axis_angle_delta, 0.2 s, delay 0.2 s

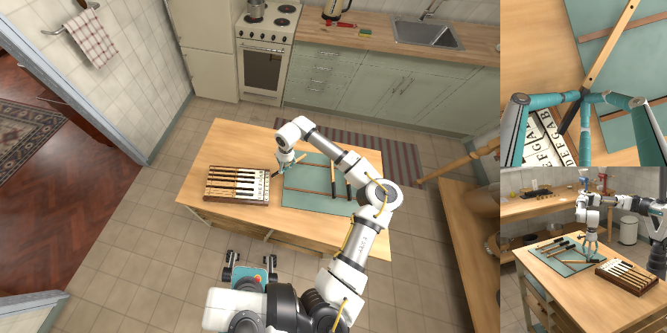R 633 -125 80, 4 -11 -99, -76 -65 4, 4, tips 0 -12 198, 4 5 197, -4 5 196. Base. Camera 186 1 909, 47 5 -88, 10 -99 0

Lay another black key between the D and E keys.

position: -1.1 2.2 4.2; rotation: -0.01 -0.02 1.00 15.1; gripper: 2.5; thumb: 0.0 2.3 -0.9; index: -2.5 -1.7 -1.4; middle: 2.3 -1.7 -1.4
